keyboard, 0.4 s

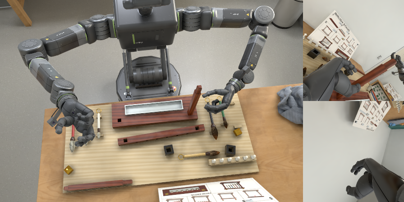R -226 599 170, 2 -75 -66, 86 35 -37, 42, tips 15 18 124, 24 75 125, 7 75 125, -10 40 66, -22 39 60. L 224 922 410, -99 1 -12, -12 -1 99, 34, tips 16 -22 125, 24 -71 125, 6 -71 125, -10 -40 66, -22 -40 59. Base. Camera 1090, -1 91 41, 100 2 0

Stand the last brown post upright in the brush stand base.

R> a36 f67 s46 i18 e4 l22
